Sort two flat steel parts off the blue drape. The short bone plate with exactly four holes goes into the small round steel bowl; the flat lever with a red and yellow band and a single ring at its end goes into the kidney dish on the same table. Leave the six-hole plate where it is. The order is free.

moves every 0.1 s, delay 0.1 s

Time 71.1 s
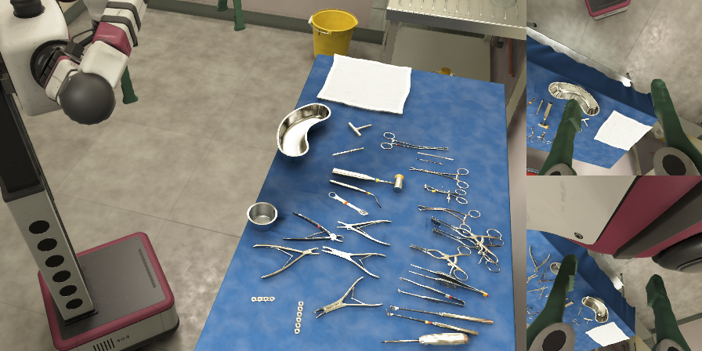C546 R427672479500600500456500590100e428637423 L480680567500600500456500590100e423640578

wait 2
R498500501501500501500
R496500503501500504500
R494499504502499506500
R492498506503499508500
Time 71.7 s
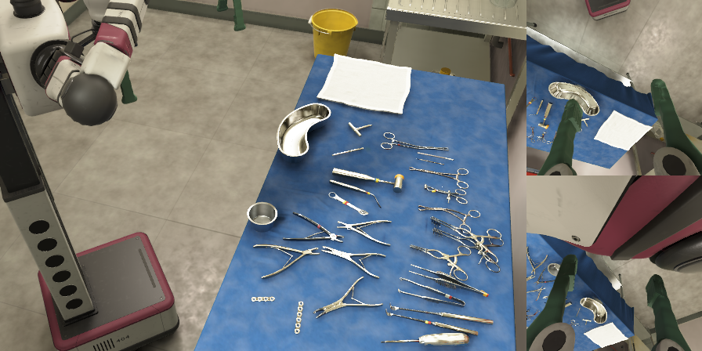C546 R426672480497600501455498590100e428637423 L480680567500600500456500590100e423640578

R490498508504499511500
R488496510506500513500
R487494512507500515500
R487492513508500518500
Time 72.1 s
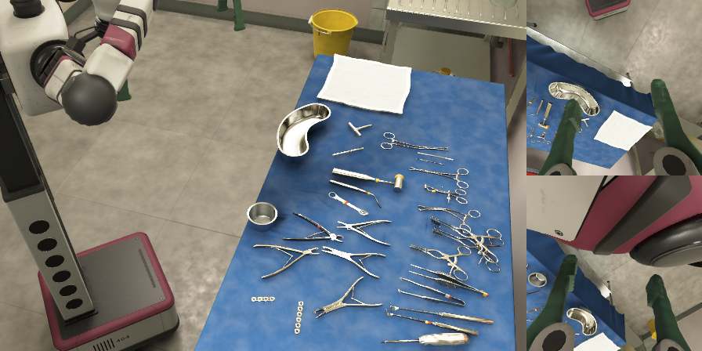C546 R421671483481598507456485588100e430639423 L480680567500600500456500590100e423640578

R487489515509502519500
R488485517510503521500
R490481519511504523500
R494478521512506525500
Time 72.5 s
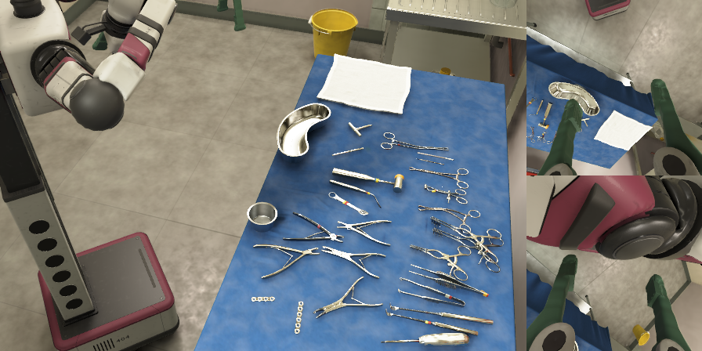C546 R416666489454586520466461586100e432641423 L480680567500600500456500590100e423640578

R500475521513508526500
R507472520514509527500
R513470518515510529500 L500500500
R520470515514512530500
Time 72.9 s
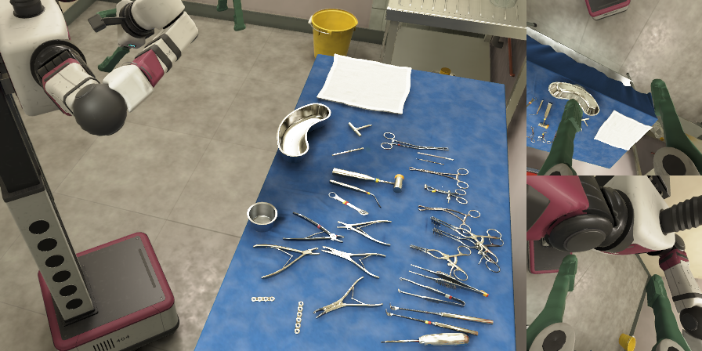C546 R415657497431561539491440579100e433644423 L480680567500600500456500590100e423640578

R527471510514512530500
R533473505515512531500
R540478500515513531500e497512496
R550483495515515532500e495510494
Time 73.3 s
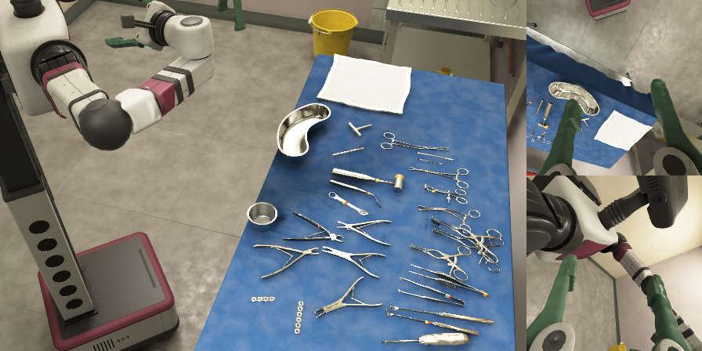C546 R427642503422507562541431559100e434651421 L480680567500600500456500590100e423640578

R558490489515518532500e494513493
R565500482515522531500e492515492
R570511474514526531500e490514492
R573523465512529531500e487512491
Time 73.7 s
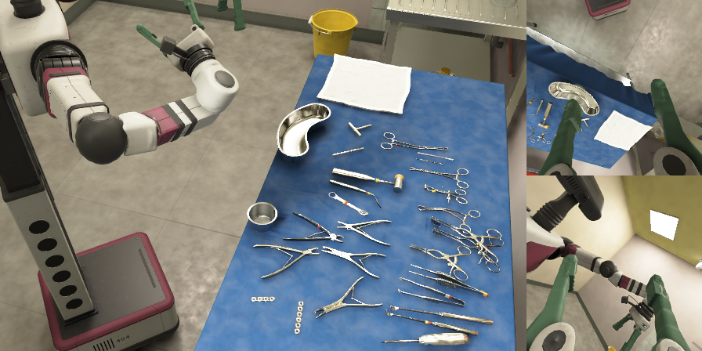C546 R453638498451458576583452527100e431656418 L480680568500600500456500590100e423640578

R572535453511532531500e486511492
R569544437512535530500e483510491
R559544420515537527500e482509491
R548540408518537525500e484508492
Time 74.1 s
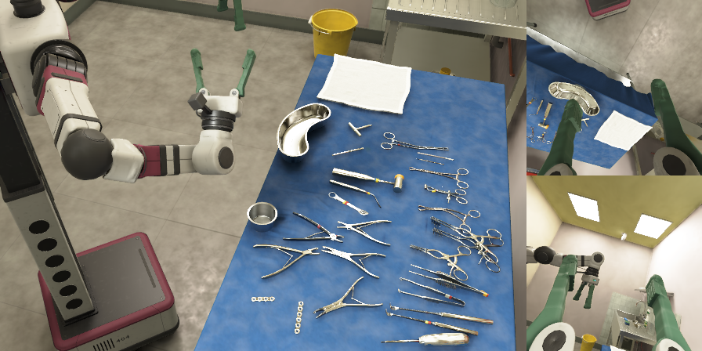C546 R485652476516435574597496476100e424662414 L480680567500600500456500590100e423641578

R543539408519533526500e487505495
R547544422518523533500
R552548448518510541500
R551547471520501543500
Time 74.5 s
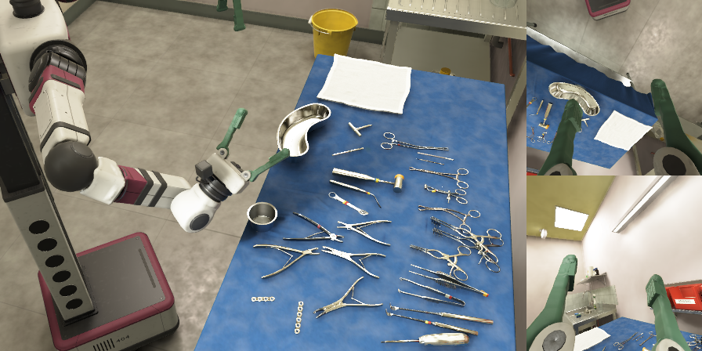C546 R506671437572440536567545441100e418665411 L480680567500600500456500590100e423641578

R544545484523498542500
R535543488526499541500
R526540490529501540500
R518535493532502537500
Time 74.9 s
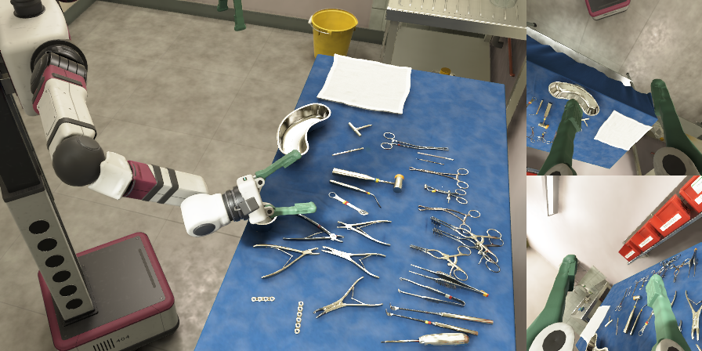C546 R525692427596486524522591466100e422662413 L480680567500600500456500590100e423641578

R513527497534503534500
R509519499533505531500
R506511499531507527500
R504506497529509524500
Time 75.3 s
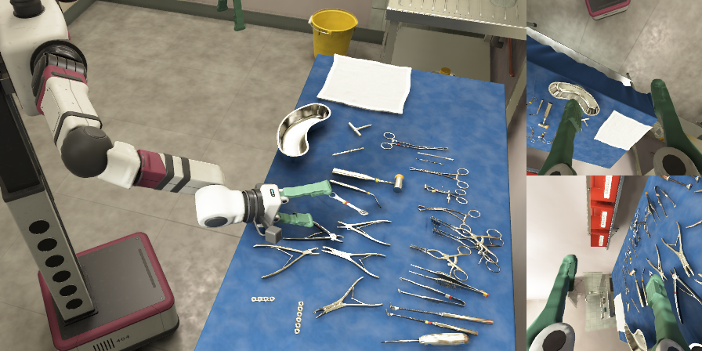C546 R531705425594525523471594516100e426659415 L480680567500600500456500590100e423641578

R502504495527511523500
R500502494525513522500
R498501493523514520500
R497502491522516519500
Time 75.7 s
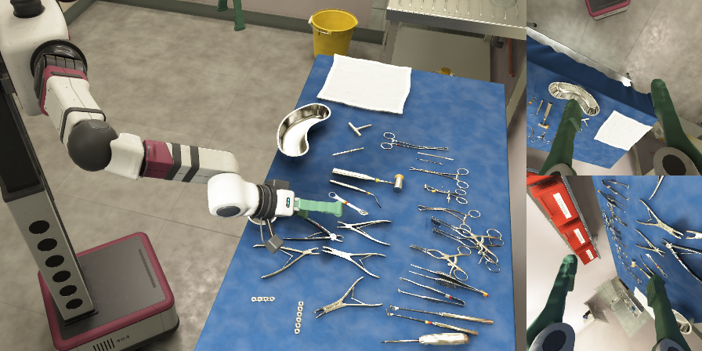C546 R532708423585547524449563558100e428657417 L480680567500600500456500590100e423640578

R495501490521518519500
R493500489519519519500
R492500489517519518500
R489503488516520518500
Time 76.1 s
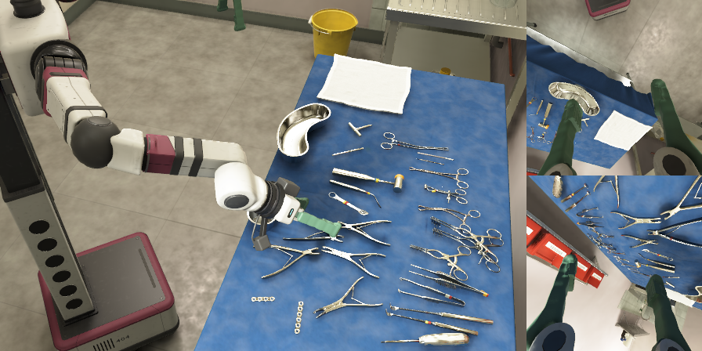C546 R530708419575563521455525586100e430656417 L480680567500600500456500590100e423640578

R484506486513520519500
R481510485508517519500
R479514486504513518500
R477517486501510517500
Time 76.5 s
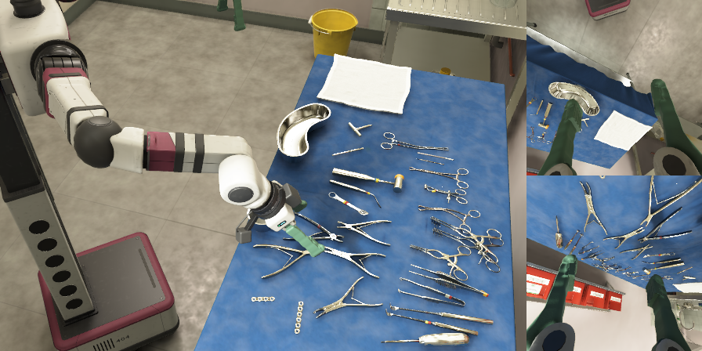C546 R524711412559579515479497598100e431657418 L480680567500600500456500590100e423640578

R476517487498506516500
R476516488497504514500
R477515489497503513500
R479514491497502512500
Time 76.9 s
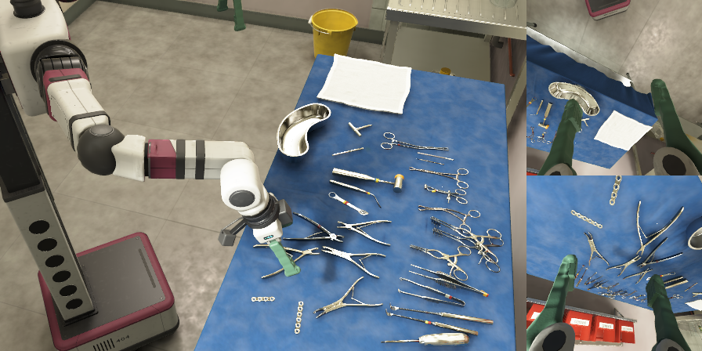C546 R514718406540591508491495600100e431661417 L480680567500600500456500590100e423640578

R482512492497502511500
R483510493497502510500
R486507494498501508500
R488506495498501507500
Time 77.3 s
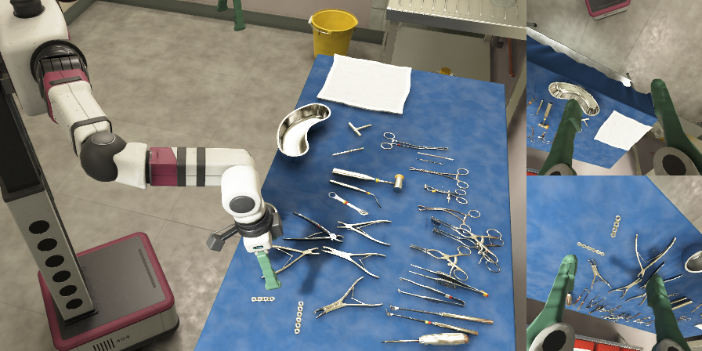C546 R505724403524597503495498600100e431665417 L480680567500600500456500590100e423640578

R491504497498501505500
R494502498499501503500
R496501500500500502500
R498500500500500501500
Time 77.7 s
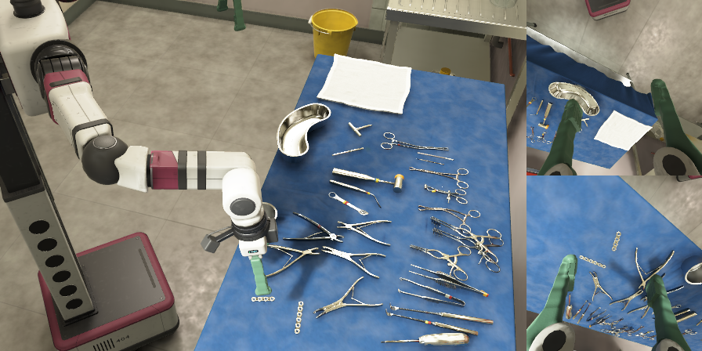C546 R501726401516599501497500600100e432667417 L480680567500600500456500590100e423641578

hold
hold
hold
R500503501500500500491
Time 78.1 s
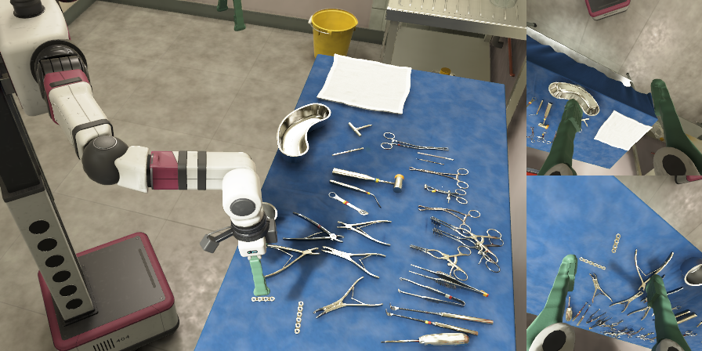C546 R501726401516599501497500600100e432667417 L480680567500600500456500590100e423641578

R501507501500500500474
R501511500
R501514500500501500460
R501515500500501500462
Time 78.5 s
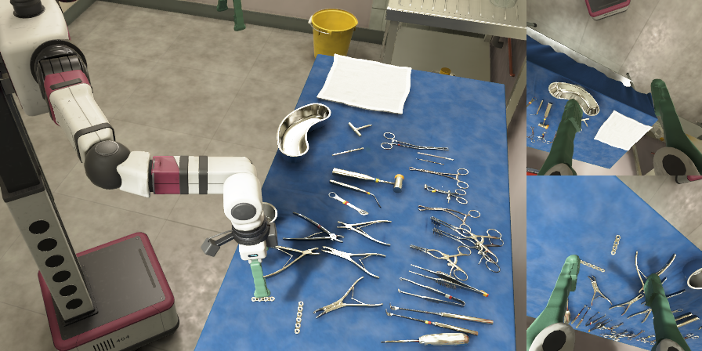C546 R501730401515599501497500600090e432670417 L480680567500600500456500590100e423641578

R501515500500500500460
R501515500500500500462
R501515500500501500460
R501515500499501500463
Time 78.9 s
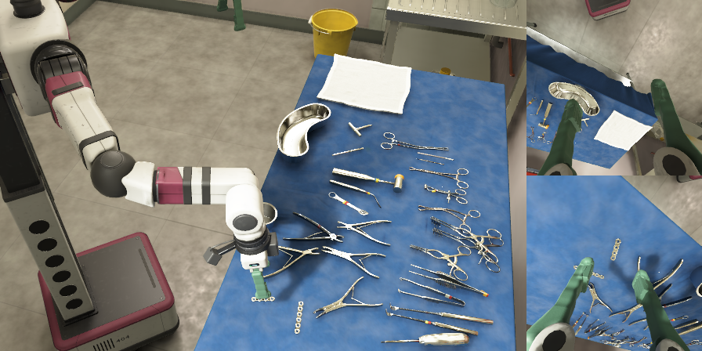C546 R501737401515599501498499600055e433677418 L480680567500600500456500590100e423640578

R501516500499500499468
R501522500500500499500
R500526500
R500525500
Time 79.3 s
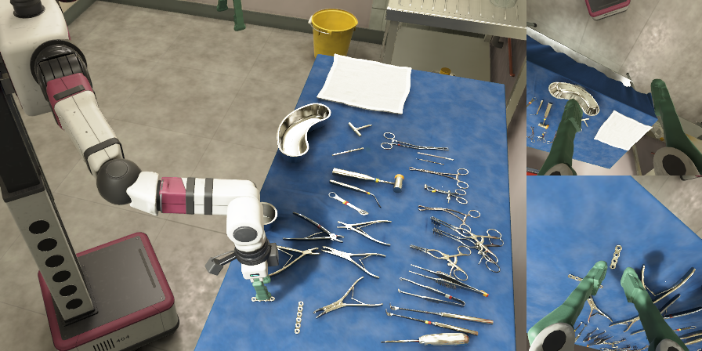C546 R502746401516599501498500600019e434684420 L480680567500600500456500590100e423640578

R500521500
R500515500
R500508500
hold
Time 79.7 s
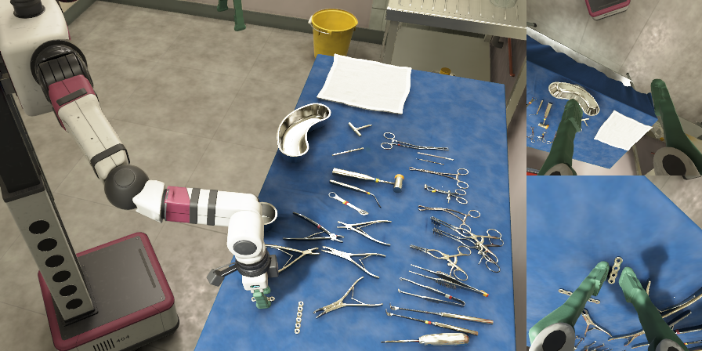C546 R502754401516599500498500600018e435691423 L480680567500600500456500590100e423640578

hold
R500504500
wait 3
R500505500500500501491
R500505500500500501491
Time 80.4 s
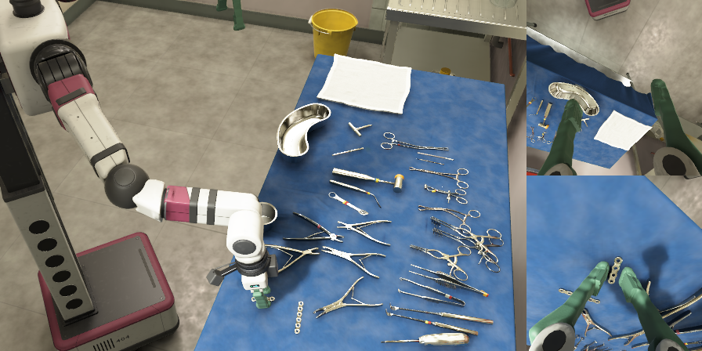C546 R502754401516599500498500600018e436691424 L480680568500600500456500590100e423641578

R500505500500500500491
hold
R500505499500500500485
hold
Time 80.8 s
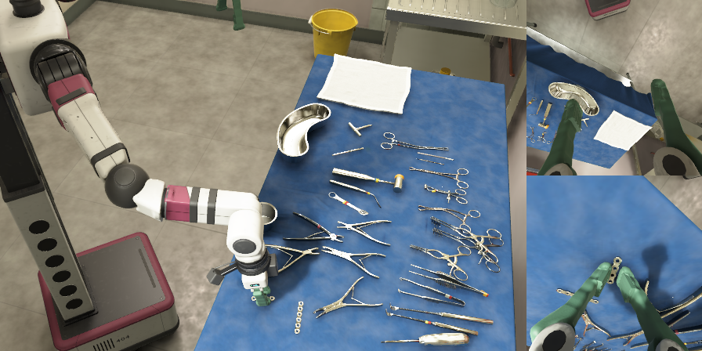C546 R502754402516599500498500600008e436691424 L480680568500600500456500590100e423641578

hold
hold
hold
hold
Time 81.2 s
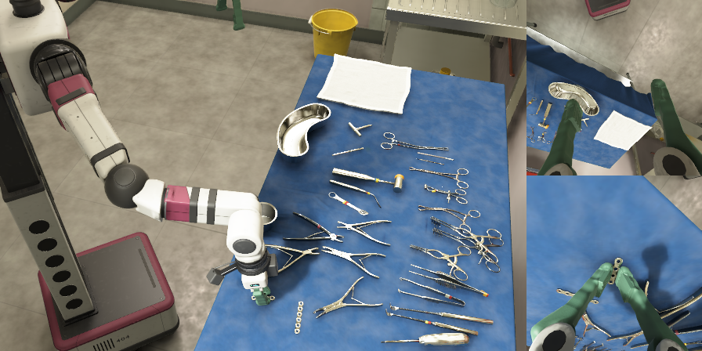C546 R502754402516599500498500600007e436691424 L480680568500600500456500590100e423641578

hold
hold
R500498497
R500490498
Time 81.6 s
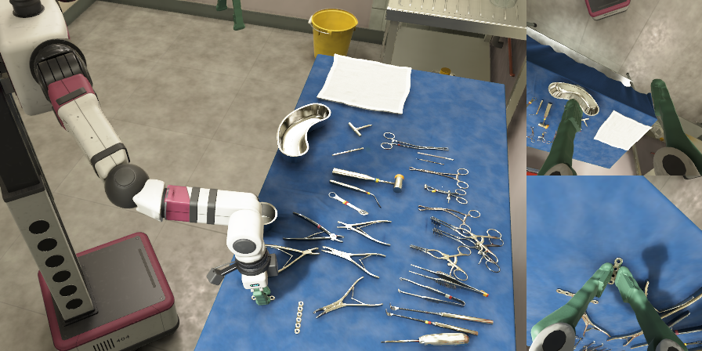C546 R502754402516599500498500600006e436691424 L480680568500600500456500590100e423641578

R500477500
R499467505500500501500
R499469518500500502500
R498479532501500503500
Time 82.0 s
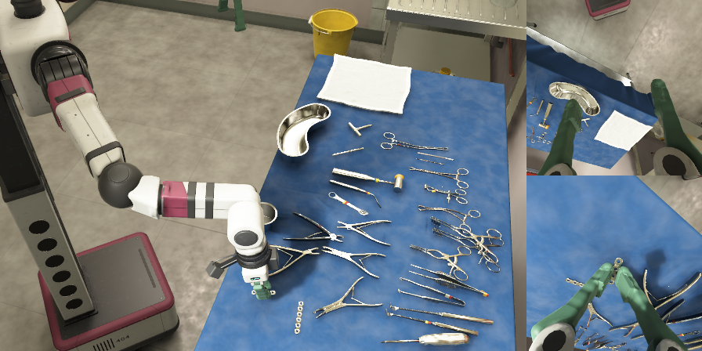C546 R502745401516599500499501600006e434684420 L480680567500600500456500590100e423640578

R499491545501500504500
R500499555501499505500
R500502559500499506500
R499502560500499506500
